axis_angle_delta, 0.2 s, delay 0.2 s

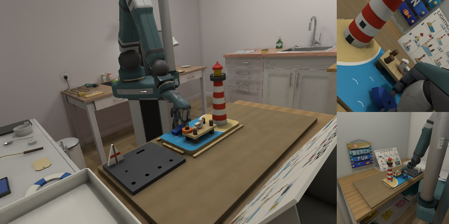R 339 349 920, 14 -7 -99, 47 88 1, 13, tips 15 26 124, 16 65 125, 6 43 67. Base. Camera 1003 603 1239, -86 -39 -34, -37 92 -12

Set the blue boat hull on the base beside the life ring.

position: -0.3 0.2 -0.6; rotation: -0.02 0.00 1.00 0.5; gripper: 0.0; thumb: 0.0 0.5 0.0; index: 0.0 -0.5 -0.1; middle: 0.0 0.0 0.0
base: 0.0 0.0 0.0
